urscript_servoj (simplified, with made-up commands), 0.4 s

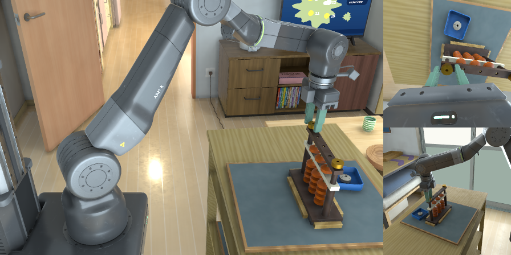R joints -28 47 58 0 75 -167, 633 238 1005, 0 0 -100, 27 -96 -1, 38. Torso joints 458. Base. Camera 285 -685 1534, 1 86 -51, 100 -1 0
servoj([-0.4965, 0.8184, 1.0069, 0.0058, 1.3145, -2.9171])
rq_move(167)
set_torso([0.458])
set_base([0.000, 0.000, 0.0000])

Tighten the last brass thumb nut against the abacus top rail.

servoj([-0.4965, 0.8186, 1.0065, 0.0059, 1.3153, -2.8987])
rq_move(202)
